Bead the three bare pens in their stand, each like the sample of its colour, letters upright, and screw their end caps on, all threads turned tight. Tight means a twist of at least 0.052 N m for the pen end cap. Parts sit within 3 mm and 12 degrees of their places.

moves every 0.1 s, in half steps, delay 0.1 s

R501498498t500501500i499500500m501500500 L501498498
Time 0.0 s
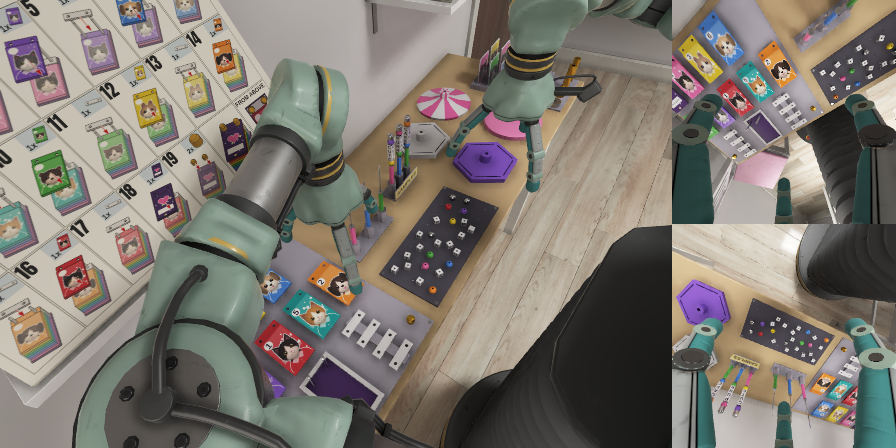C552 R555612365500600500432500427142t500418647i571541647m429541647e615570398 L485612327500600500568500573142t500582647i571459647m429459647e470556258

R501502498502508504500t500509500i492496500m508496500 L499498484
R498508499507518507500t500512500i490494500m510494500 L495498462
R497516500509528511500t500511500i491494500m509494500 L490496429
R494522501509534514500t500508499i491495499m509495499 L483496397
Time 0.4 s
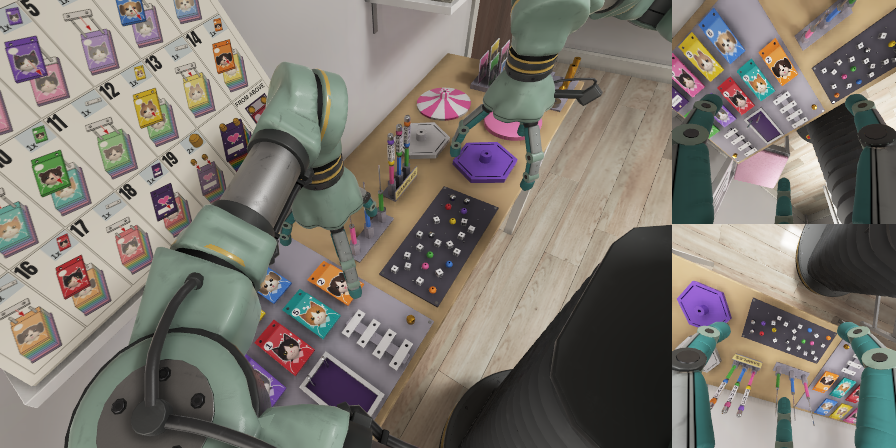C552 R555613366498600502428500430127t500428647i562536647m438536647e615571398 L484613324500600500568500573142t500582647i571459647m429459647e470556257

R492526504510536517500t500506500i491495500m509495500 L479494372
R492528504510538517500t500505500i491495500m509495500 L475494356
R491530506510538517500t500506500i491494500m510494500 L475496354
R494530505509538519500t500507500i496498500m504498500 L475496356
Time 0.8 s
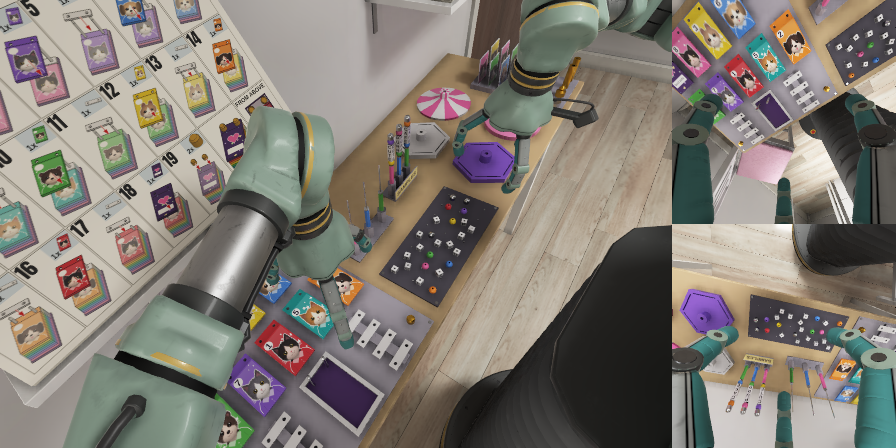C552 R554617366492599507418497443108t500435647i553531647m447531647e616575398 L481612309500600500568500573142t500582647i571459647m429459647e466556240

R494528505509536519500t500508500i496498500m504498500 L480496374
R496524505508536520500t500503500i499500500m501499500 L485496398
R498516503505530516500t500503500i489494499m511493499 L492498430
Rt500501500i498499500m501499500 L496498460
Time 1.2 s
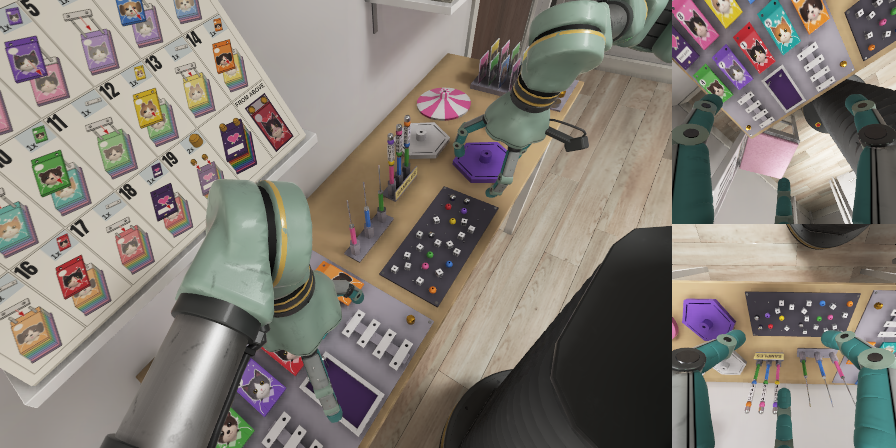C552 R552622368483597515408490463094t500443647i547528647m453527647e617580398 L477612287500600500568500573142t500582647i571459647m429459647e466558219

Ri499499500m501500500
R500500500500502503500t500503500i504502500m496502500
hold
Rt500502500
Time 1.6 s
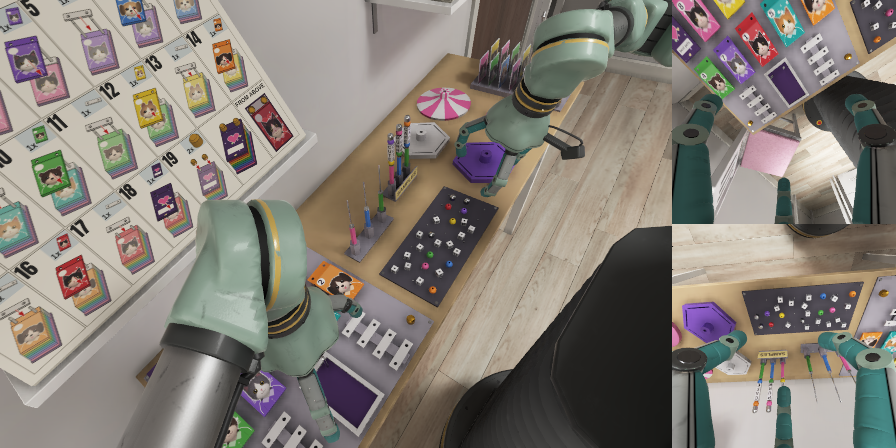C552 R552623368481597517406487468089t500445647i544526647m456526647e618582398 L476612283500600500568500573142t500582647i571459647m429459647e466558214

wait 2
R504498498 L501496498
R504496498 L504494498
hold
R504496498
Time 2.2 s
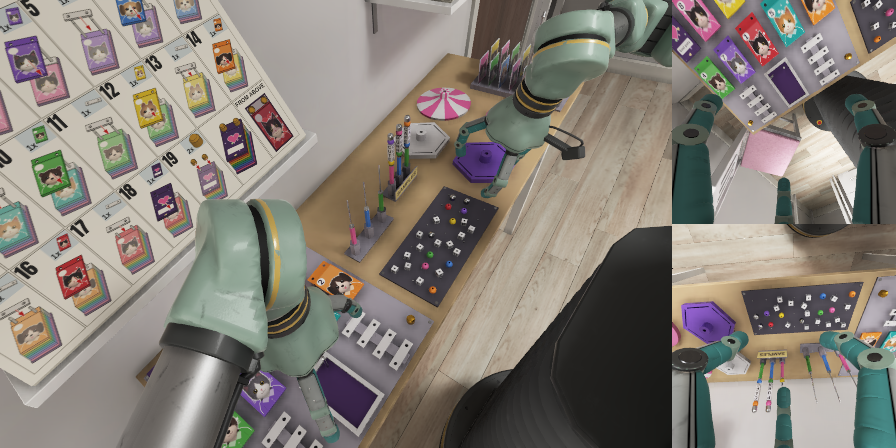C552 R552623368481597517406487468090t500447647i546527646m454526646e618582398 L476612283500600500568500573142t500582647i571459647m429459647e466558214

hold
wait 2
B500499502
B502496512
B504491527
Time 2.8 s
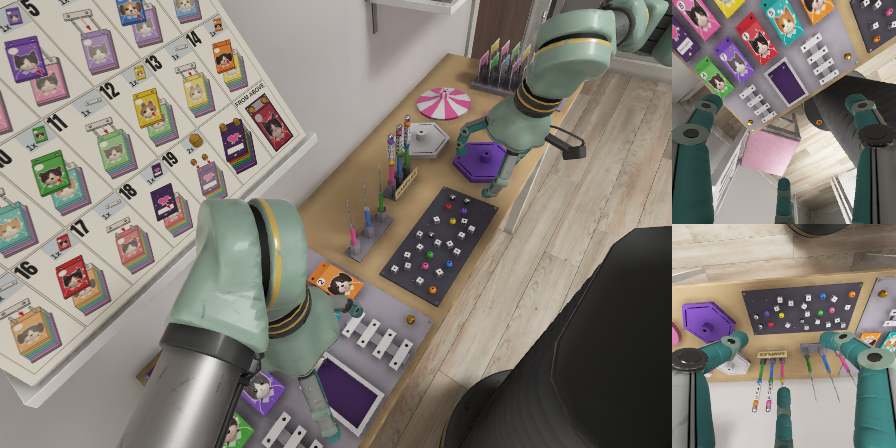C552 R552623368481597517406487468090t500447647i546527646m454526646e618582398 L476611283500600500568500573142t500582647i571459647m429459647e466558214

B505487537
B504488533
B502494518
hold
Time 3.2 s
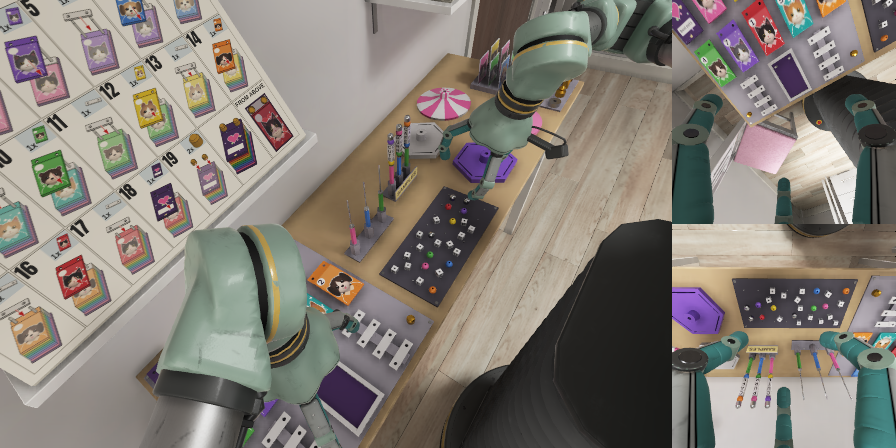C552 R544623368479597515409487460090t500447647i546527646m454526646e608582404 L476612277500600500561500579142t500582647i571459647m429459647e472558207

hold
hold
hold
hold
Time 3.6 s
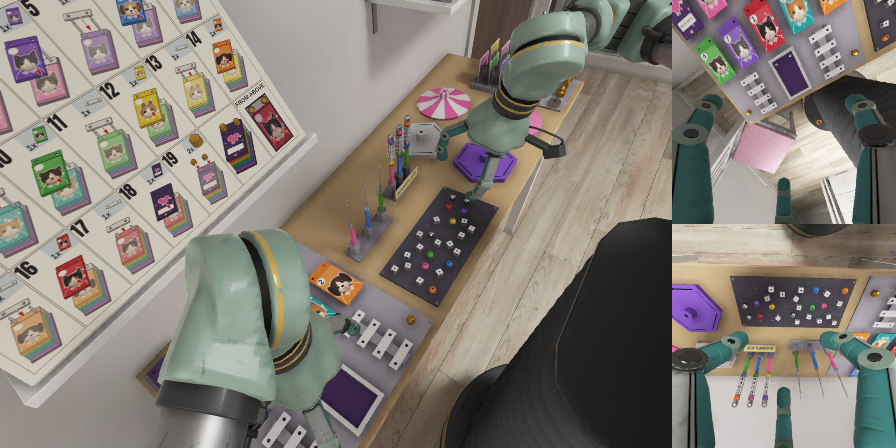C552 R544623367479597515410487459090t500447647i546527646m454526646e607582404 L477611276500600500561500579142t500582647i571459647m429459647e473558206

hold
hold
hold
hold
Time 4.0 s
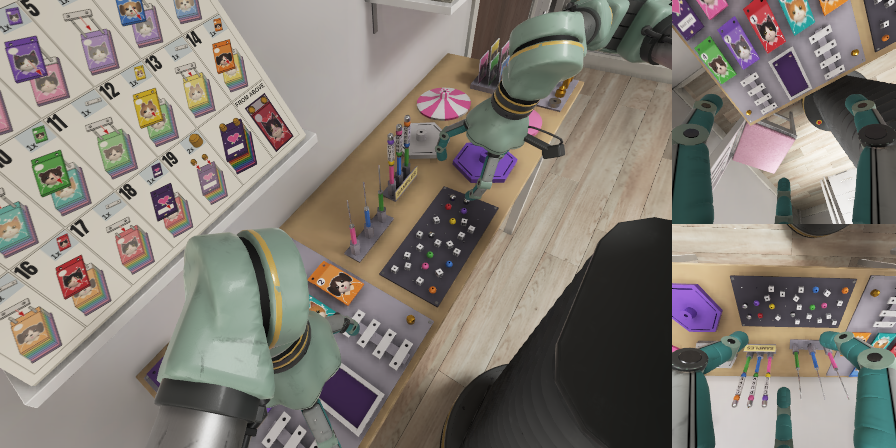C552 R544623368479597515410487459090t500447647i546527646m454526646e607582404 L476611276500600500561500579142t500582647i571459647m429459647e473558206

R497506495501486496500t500504500i496498500m504498500
R489518491501472490500t500512500i489494500m511494500
R481534486502460486500t500512500
R475546480502456486500t500512500i490494500m511494500
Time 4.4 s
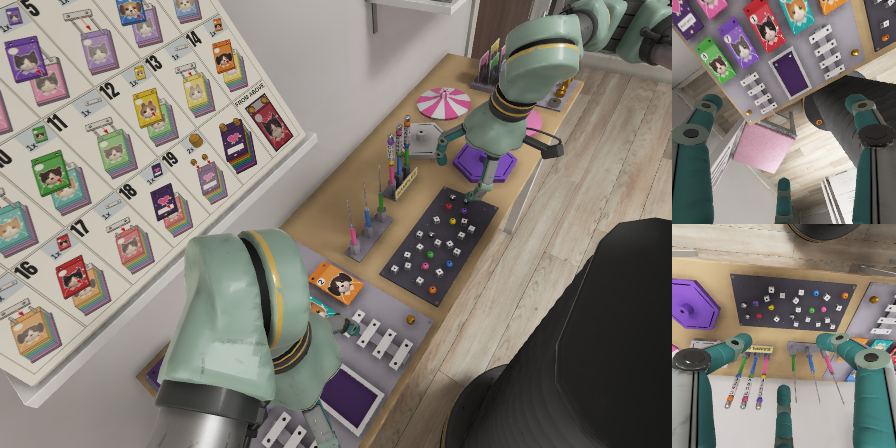C552 R543624367481597514413490452076t500454647i540523647m460523647e606582404 L477611276500600500561500579142t500582647i571459647m429459647e473558206

R469560475502454486500t500512500i490494500m510494500
R464570471500454484500t500512500i490494500m510494500
R464578471499454486500t500513500i490494500m510494500
R465584470499454486500t500513500i490494500m511494500
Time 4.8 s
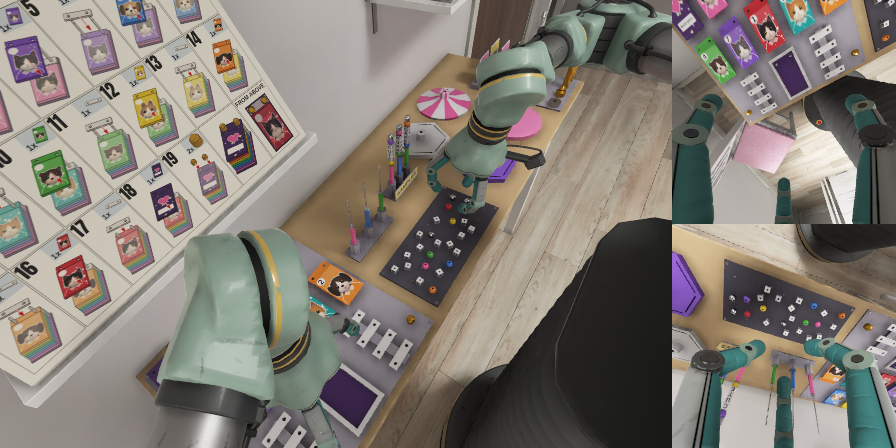C552 R538634363486598510427497432048t500469647i528517647m472516647e600585402 L476611276500600500561500579142t500582647i571459647m429459647e473558206

R467586471498454487500t500506500i490494500m510494500
R470588474498452487500t500506500i496497500m505497500
R470586476498452487500i495497500m504498500
R473586479496452489500t500505498i496498498m504498498
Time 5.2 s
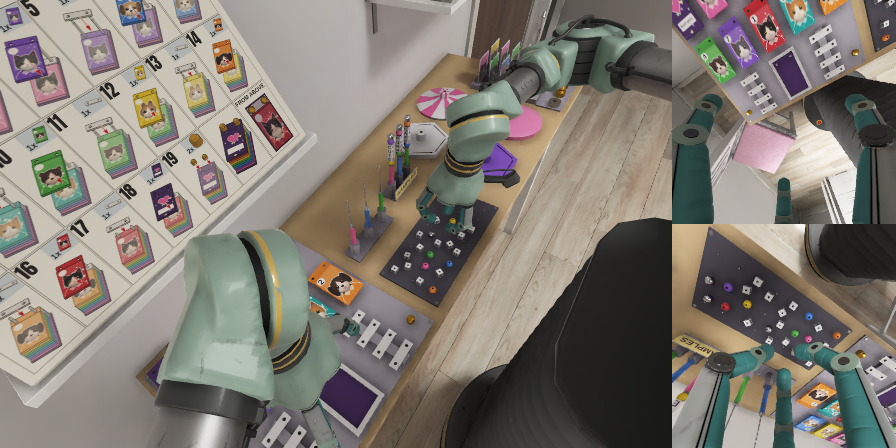C552 R532648359492599506446501416026t500479647i519511647m482510647e593592399 L476611276500600500561500579142t500582647i571459647m429459647e473558206

R478578483496454489500t500510496i488493495m512493495
R483568485495454490500t500499500i499499500m501500500
R488554489495454490500t500497502
R492542493494454492500t500495502
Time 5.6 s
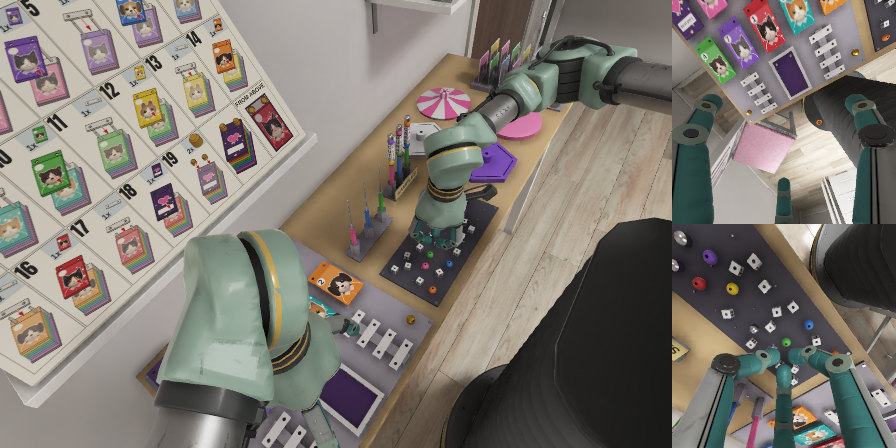C552 R529660356497600503469501405014t500484645i513507645m488507645e588597395 L476611276500600500561500579142t500582647i571459647m429459647e473558206

R497526497497466495500
hold
hold
hold
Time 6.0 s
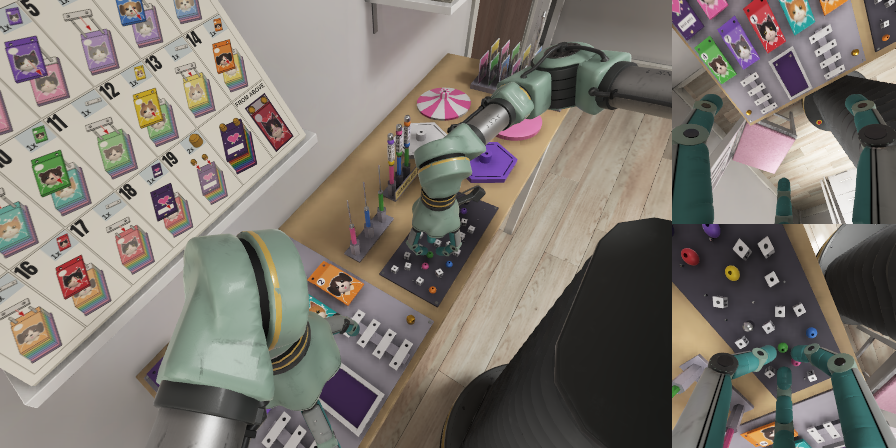C552 R528665355500600500486500401021t500481647i516509646m484509646e586599394 L476611276500600500561500579142t500582647i571459647m429459647e473558206

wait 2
R502510501
R500520503
R500532503
R502534501
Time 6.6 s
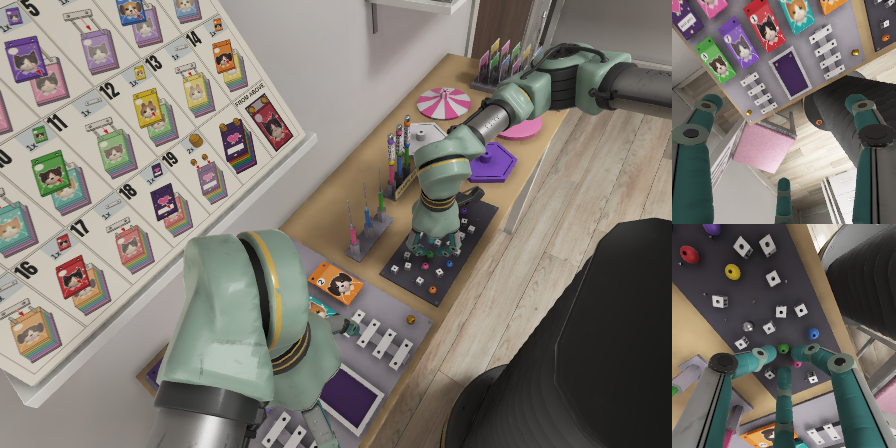C552 R528666356500600500487500401021t500481647i516509646m484509646e587600394 L476611276500600500561500579142t500582647i571459647m429459647e473558206

R503532500
R503524500
hold
hold
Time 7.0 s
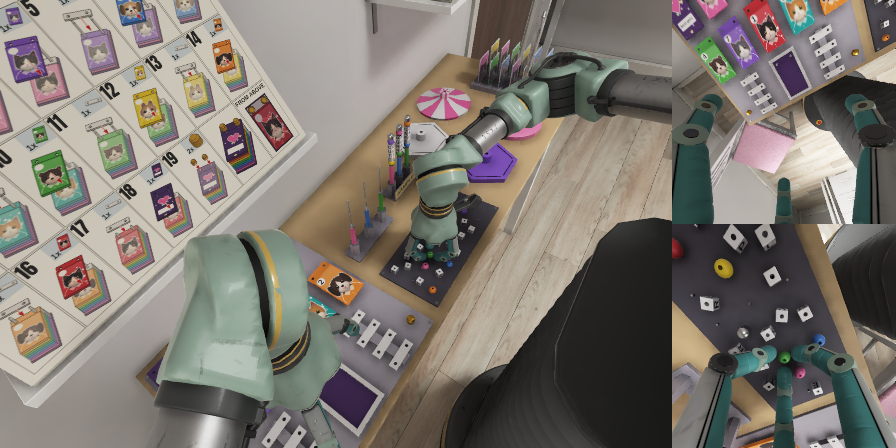C552 R528671356500600500487500401021t500481647i516509646m484509646e587603393 L476611276500600500561500579142t500582647i571459647m429459647e473558206

hold
hold
Rt500504500i497499500m503498500
Rt500505500i496498500m504498500
Rt500505500m504497500
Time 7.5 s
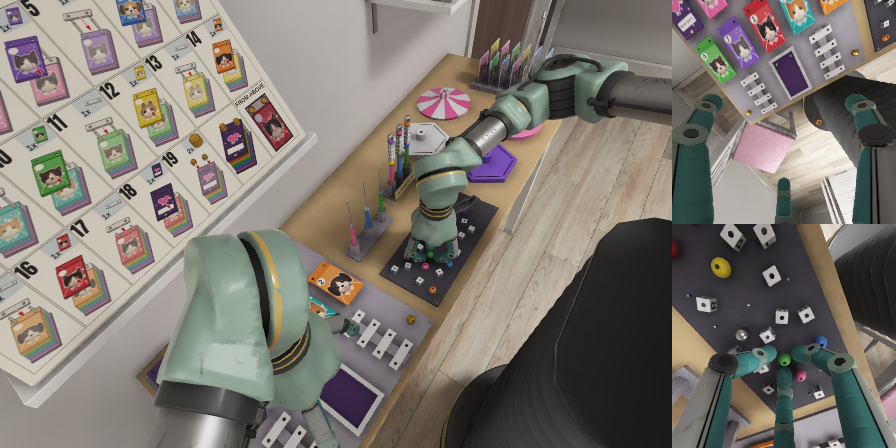C552 R528672356500600500487500401020t500482647i516509646m485509646e587603393 L476611276500600500561500579142t500582647i571459647m429459647e473558206

Rt500505500i496498500m504497500
Rt500501500i500500501m502499500
Rt500503499i496498498m504498498
R503496500t500503498i495497497m505497497
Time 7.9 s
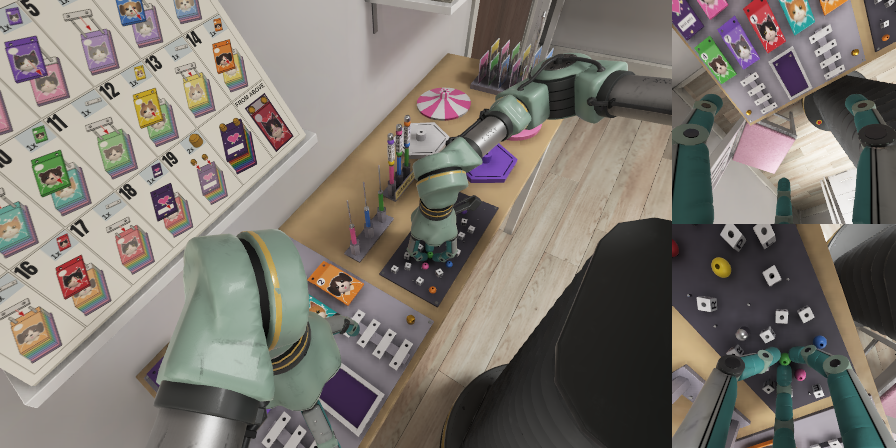C552 R528672356500600500487500401012t500486647i513507647m488507647e587603393 L476611276500600500561500579142t500582647i571459647m429459647e473558206

R503480500t500505498i493496497m506497497
R500456500
R490422505
R479394511i494497497
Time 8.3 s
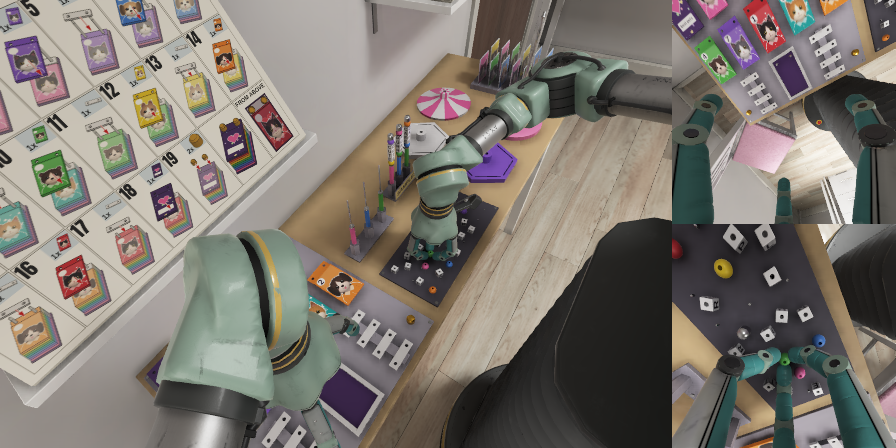C552 R528670356500600500487500401011t500487647i512507647m489507646e587602393 L476612276500600500561500579142t500582647i571459647m429459647e473558206

R464378519
R452370527
R441372534498500499500
R432374538
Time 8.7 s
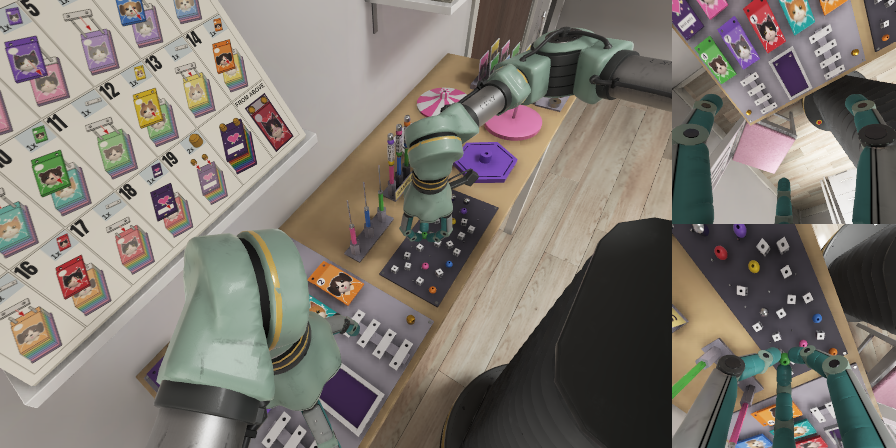C552 R523653358500600500486500401011t500487647i512507647m489507647e584591394 L476611276500600500561500579142t500582647i571459647m429459647e473558206

R423380542
R417388546
R412402548
R412416548
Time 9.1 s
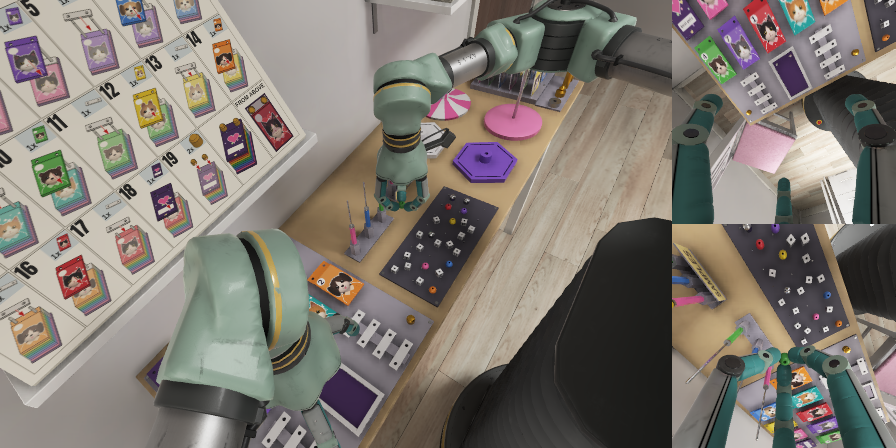C552 R511635365501600500486500401011t500487647i512507647m489507647e577578392 L476612276500600500561500579142t500582647i571459647m429459647e473558206

R422438543502500501500
R437460535
R462478525
R482490514
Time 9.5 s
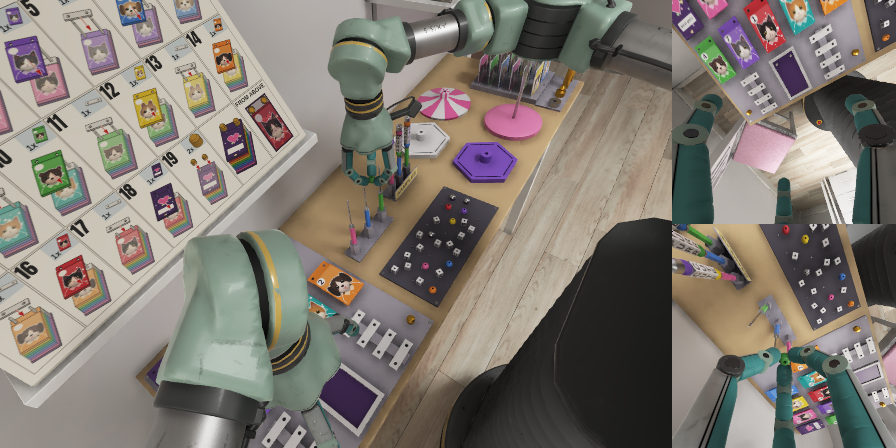C552 R498624372501600500487500401011t500487647i512507647m489507647e568569385 L476612276500600500561500579142t500582647i571459647m429459647e473558206

hold
hold
hold
hold
R501508498
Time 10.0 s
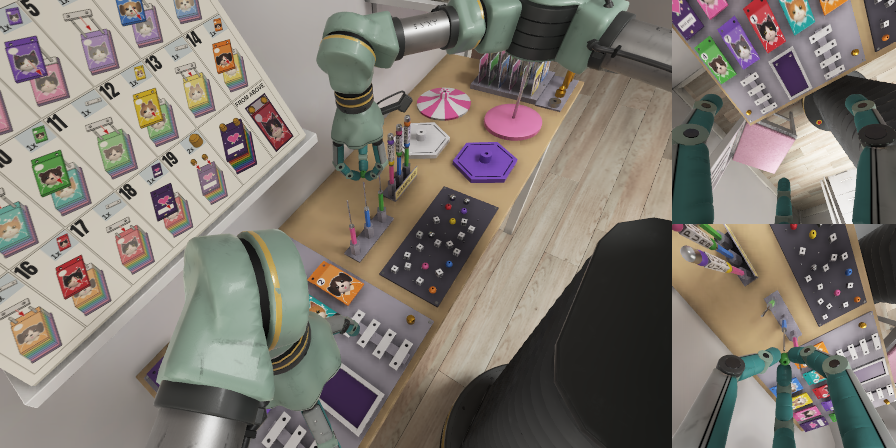C552 R496623374500600500486500401011t500487647i512507647m489507647e566568384 L476611276500600500561500579142t500582647i571459647m429459647e473558206

R500520500
R502528501
R502530501
R503540500
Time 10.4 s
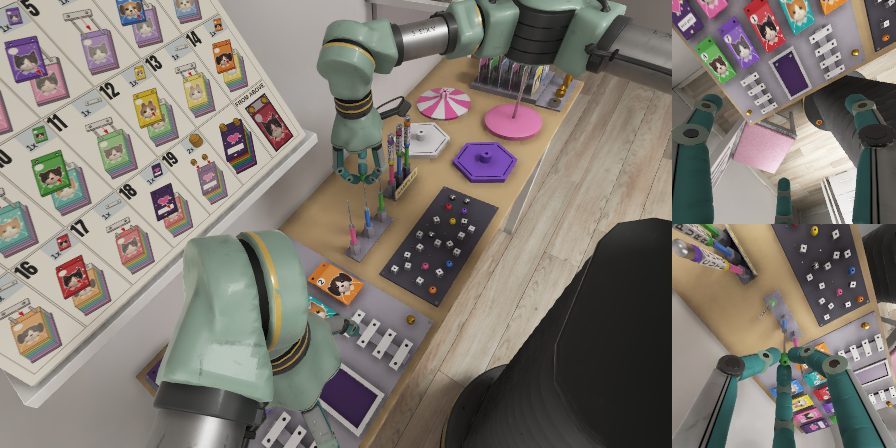C552 R495626374500600500487500401011t500487647i512507647m489507647e566569383 L476612276500600500561500579142t500582647i571459647m429459647e473558206

R503552500
R503564500
R504570501
R504572501
